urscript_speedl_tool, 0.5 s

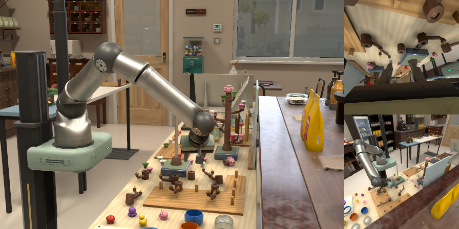R 79 428 1360, -8 72 69, -99 0 -10, 46. Camera 526, 0 19 98, 100 0 0

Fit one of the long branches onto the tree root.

speedl(in_tool([0.116, -0.095, -0.156, 0.34, -0.09, 0.35]), a=5)
rq_move(156)
